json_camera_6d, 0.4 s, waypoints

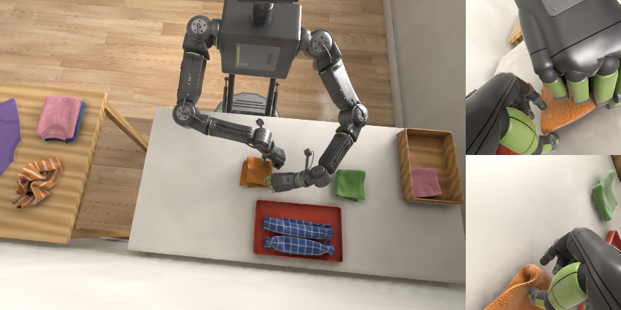R 161 35 1127, -22 53 82, 97 3 24, 22, tips 15 21 124, 15 73 125, 6 43 74, -10 40 66, -22 39 60. L 170 118 1103, -25 29 92, 97 4 25, 22, tips 15 -21 124, 15 -73 125, 6 -43 74, -10 -40 66, -21 -39 60. Base. Camera 1125, 0 -29 -96
{"right": {"position": [0.161, 0.035, 1.127], "rotation": [-0.104, -0.846, 0.523, 0.969, 0.032, 0.244], "gripper": 0.022, "thumb": [0.015, 0.021, 0.124], "index": [0.015, 0.073, 0.125], "middle": [0.006, 0.043, 0.074], "ring": [-0.010, 0.040, 0.066], "little": [-0.022, 0.039, 0.060]}, "left": {"position": [0.170, 0.118, 1.103], "rotation": [-0.038, -0.956, 0.291, 0.967, 0.038, 0.251], "gripper": 0.022, "thumb": [0.015, -0.021, 0.124], "index": [0.015, -0.073, 0.125], "middle": [0.006, -0.043, 0.074], "ring": [-0.010, -0.040, 0.066], "little": [-0.021, -0.039, 0.060]}, "base": [0.000, 0.000, 0.000]}

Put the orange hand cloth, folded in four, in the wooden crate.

{"right": {"position": [0.159, 0.040, 1.135], "rotation": [-0.104, -0.846, 0.523, 0.970, 0.031, 0.243], "gripper": 0.022, "thumb": [0.015, 0.021, 0.125], "index": [0.015, 0.073, 0.125], "middle": [0.006, 0.043, 0.074], "ring": [-0.010, 0.040, 0.066], "little": [-0.021, 0.039, 0.060]}, "left": {"position": [0.166, 0.121, 1.114], "rotation": [-0.030, -0.956, 0.290, 0.965, 0.047, 0.256], "gripper": 0.023, "thumb": [0.015, -0.021, 0.124], "index": [0.015, -0.073, 0.125], "middle": [0.006, -0.043, 0.075], "ring": [-0.010, -0.040, 0.067], "little": [-0.021, -0.039, 0.059]}, "base": [0.000, 0.000, 0.000]}
